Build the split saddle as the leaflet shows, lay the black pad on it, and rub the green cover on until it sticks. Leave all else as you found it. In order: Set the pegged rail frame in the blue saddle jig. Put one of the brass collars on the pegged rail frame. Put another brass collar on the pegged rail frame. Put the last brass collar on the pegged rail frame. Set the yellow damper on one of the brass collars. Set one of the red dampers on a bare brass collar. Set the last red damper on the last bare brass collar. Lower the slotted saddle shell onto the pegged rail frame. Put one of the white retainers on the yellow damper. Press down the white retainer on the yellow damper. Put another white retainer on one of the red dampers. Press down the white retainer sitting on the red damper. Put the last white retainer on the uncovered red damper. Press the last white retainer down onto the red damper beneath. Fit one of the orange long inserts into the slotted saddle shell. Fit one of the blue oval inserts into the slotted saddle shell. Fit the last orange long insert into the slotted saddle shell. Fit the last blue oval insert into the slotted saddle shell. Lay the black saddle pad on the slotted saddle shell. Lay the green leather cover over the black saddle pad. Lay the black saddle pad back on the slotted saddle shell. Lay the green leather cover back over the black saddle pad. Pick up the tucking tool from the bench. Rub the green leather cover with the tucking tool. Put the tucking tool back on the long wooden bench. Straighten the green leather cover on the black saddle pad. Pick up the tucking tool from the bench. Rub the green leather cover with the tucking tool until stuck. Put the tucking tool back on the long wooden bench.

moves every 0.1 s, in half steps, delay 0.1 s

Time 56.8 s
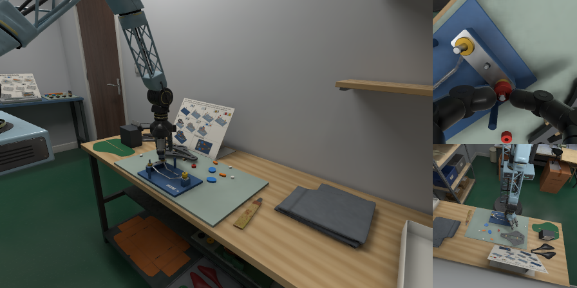C521 R443608487500600500487500599014t500478658i530600673m500516660r470600673e412435448

R503496499t500496500i500512493m500506500r500512494
R504484500500502500500t500493500i500518489m500509500r500518489
R512470503500506500500t500493500i500518489m500509500r500518488
R535470508500516500500t500496500i500513491r500512491
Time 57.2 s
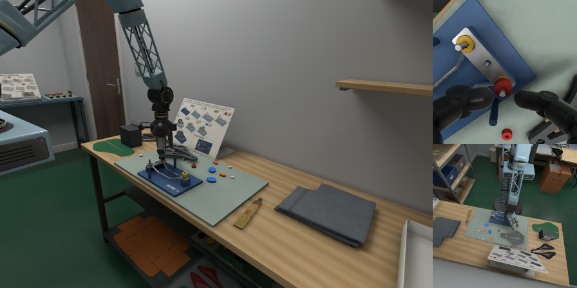C521 R445605487500600500489500599028t500472658i530617664m500524660r470616664e411433447

R559478511500526500500i500507494r500508494
R572492513499532502500i500504497
R574500514500534500500i500503497r500502498
R572510517500534500500
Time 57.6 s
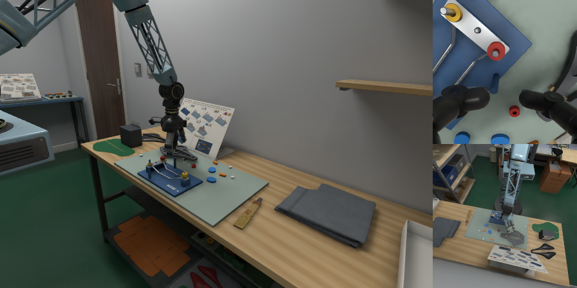C521 R459602490500600500512500599033t500471658i530623659m500527660r470624658e415435447

R572520517500532500500i500502498r500501499
R570532513501532498500
R564540512501534498500
R550550511501532498500
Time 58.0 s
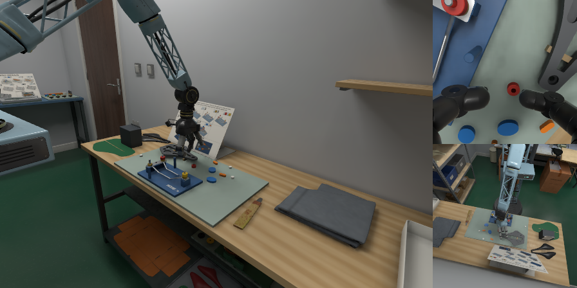C521 R474609493500600500536500593033t500471658i530625657m500527660r470625657e422445451

R537558509501530498500
R523556505501522498500e513548527
R509544501501512498500
R500524500
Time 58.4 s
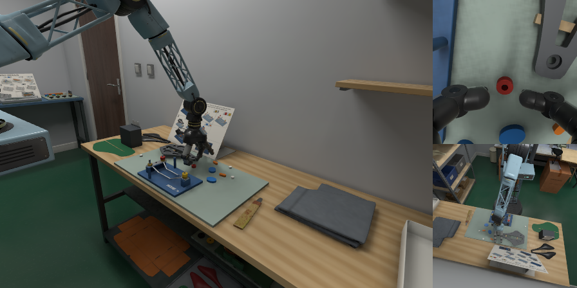C521 R479620494500600500551500586033t500471658i530625657m500527660r470625657e425455457

hold
hold
hold
R500506500t500502500m500498500
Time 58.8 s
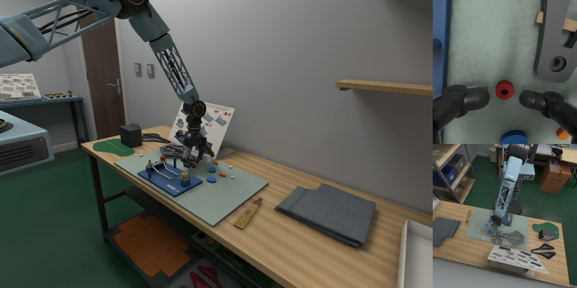C521 R479621494500600500551500586033t500471658i530625657m500527660r470625657e426456457

R501510498t500505500m500495500
R501508498t500505500m500495500
Rt500504500m500495500
R500500500t500503500m500495500
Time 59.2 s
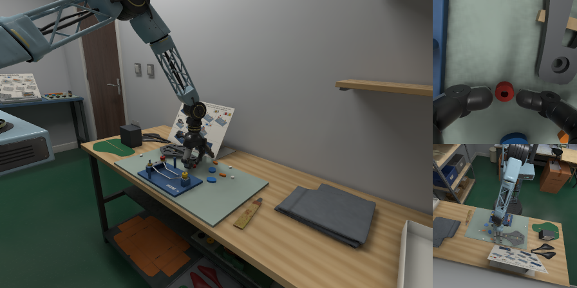C521 R479622494500600500551500586023t500475658i530625657m500522660r470625657e426457457

Rt500503500m500495500
Rt500503500m500495500
Rt500504500m500495500
Rt500504500m500495500
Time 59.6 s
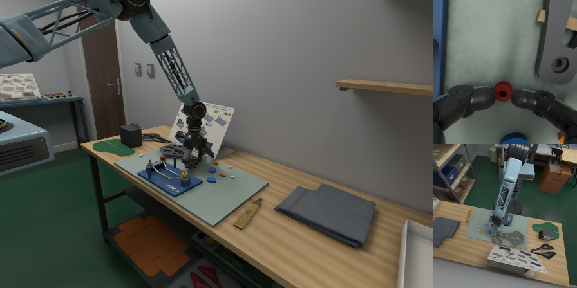C521 R479622494500600500551500586015t500478659i530625657m500516661r470625657e426457457

Rt500500499i500499501m500498499
Rt500502498i500495505m500495497r500496504
Ri500493506m500495496r500493506
Rt500504498i500493506m500494497r500493506
R500498500i500492506r500492506
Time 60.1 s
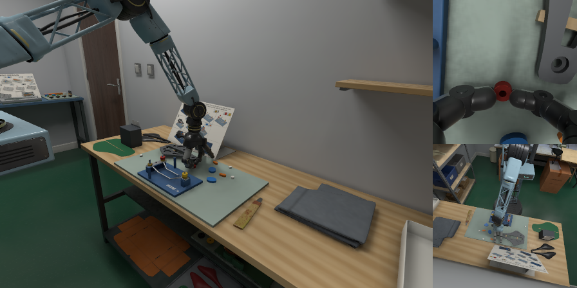C521 R479622494500600500551500586014t500478658i530620661m500515660r470620661e426457457

R500486500i500492506m500495498r500492506
R498470499i500492506r500492506
R487448494i500492505r500492505
R473434487
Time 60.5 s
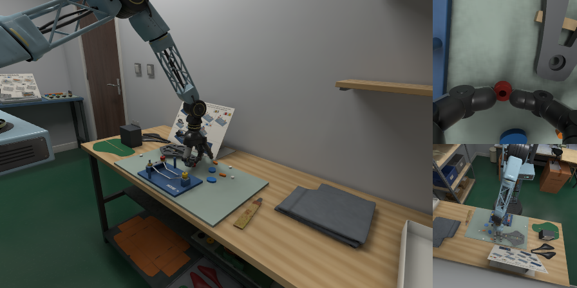C521 R479618494500600500551500586014t500478658i530611668m500515660r470611668e424452455

R450430478
R430434468499498502500i500496502r500495502
R416444461i500496502r500495503
R406454457i500496502r500495503
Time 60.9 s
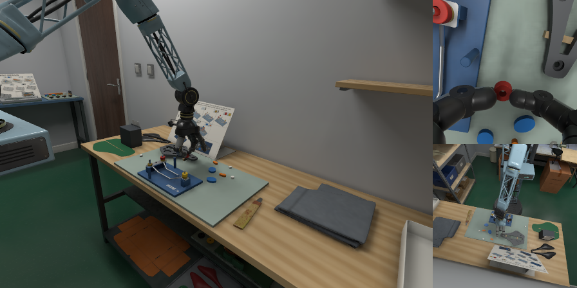C521 R467604489500600501551499586014t500478658i530604672m500515660r470604672e414436449

R400464456497498501500i500496502
R400472456
R405484459
R413494461
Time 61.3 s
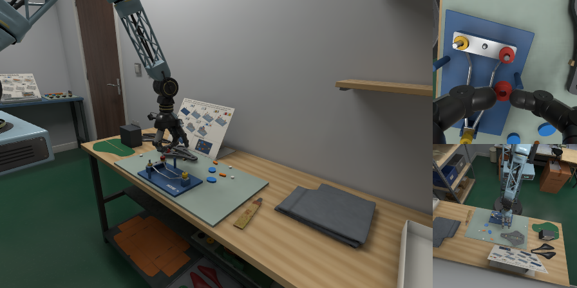C521 R446596479501600500550499587014t500478658i530600674m500515660r470600674e402425443

R430508468499498502500
R451516476
R476512489
R492504497
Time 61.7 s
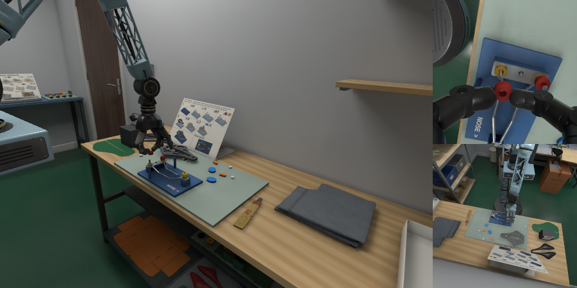C521 R432598473500600500549500587014t500478658i530600674m500515660r470600674e398423442

hold
hold
R502508501
R502516501
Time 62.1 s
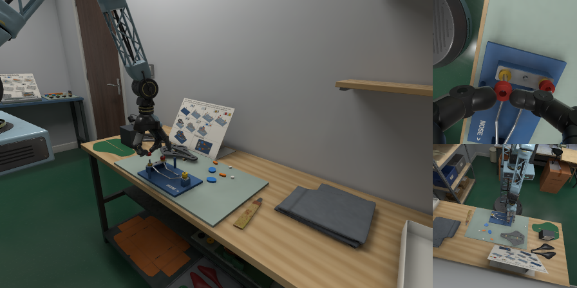C521 R432599473500600500549500587014t500478658i530600674m500515660r470600674e399423442

R503518499
R501516498
R498512499
R500510500
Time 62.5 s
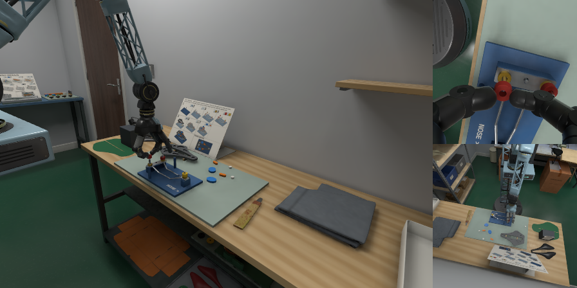C521 R432602473500600500549500587014t500478658i530600674m500515660r470600674e401426444

R500512500
R500514500
R500518500
R500522500
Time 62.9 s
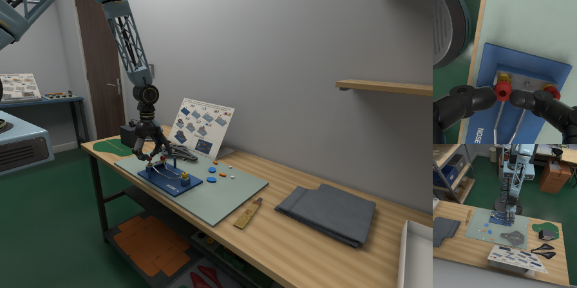C521 R432605473500600500549500587014t500478658i530600674m500515660r470600674e403428446

R500520500
R500514500
R498508499
hold
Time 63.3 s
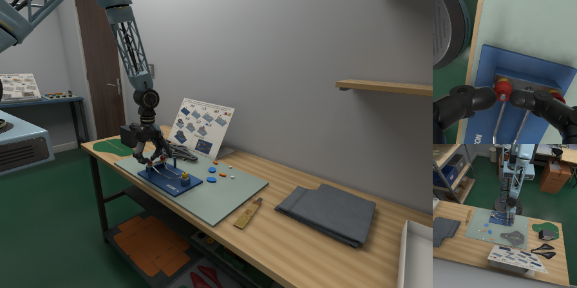C521 R432609473500600500549500587014t500478658i530600674m500515660r470600674e405430448

hold
R500500500t500502499m500497499
R500498500t500499500m500499500
Rm500501500
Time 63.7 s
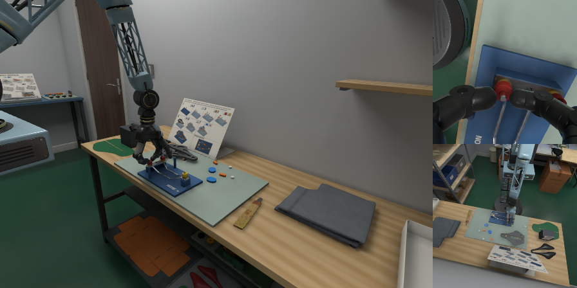C521 R432609473500600500549500587014t500478658i530600674m500515660r470600674e405430448

hold
Rt500498500i500506497m500504500r500506497
Rt500495500i500515491m500507500r500515491
R500492500t500492500i500516490m500510500r500516490
